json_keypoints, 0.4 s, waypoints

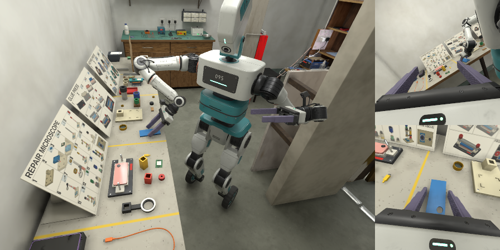R 412 -269 860, 58 -42 -70, -59 -81 0, 69. L 252 271 1141, 63 -77 -7, -74 -57 -35, 128. Base. Camera 1001 437 1596, -64 -47 -60, -62 78 5
{"right": {"points": [342.4, -218.8, 943.4, 438.2, -232.8, 859.7, 386.0, -305.0, 859.4]}, "left": {"points": [175.8, 363.2, 1149.0, 197.3, 228.2, 1114.4, 306.4, 313.2, 1166.9]}, "base": [0.0, 0.0, 0.000]}

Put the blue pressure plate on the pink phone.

{"right": {"points": [341.7, -218.7, 943.0, 430.9, -242.3, 859.7, 393.2, -295.4, 859.8]}, "left": {"points": [175.6, 363.0, 1149.0, 197.3, 228.0, 1114.4, 306.3, 313.3, 1166.9]}, "base": [0.0, 0.0, 0.001]}
